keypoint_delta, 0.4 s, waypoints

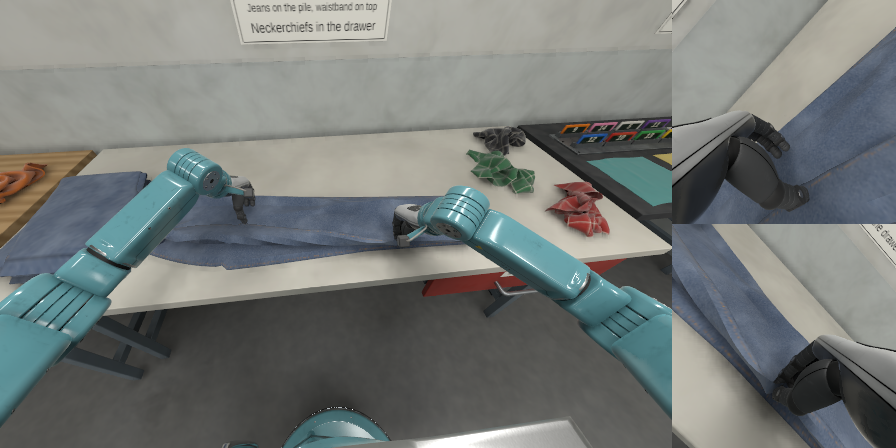R 162 462 363, 0 100 0, -20 0 98, 0, tips 14 44 122, 19 56 125, 3 54 124. L -246 454 460, 0 100 -3, 2 -3 -100, 53, tips 15 -14 125, 21 -81 126, 4 -81 125. Base. Head -6 48. Camera 1328, 0 74 67, 100 0 0

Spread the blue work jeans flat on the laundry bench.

R500500500501500495500500504t504522489i500482492m501493496 L500517476496498498502501489t500499500i500501500m500502500 B500500500
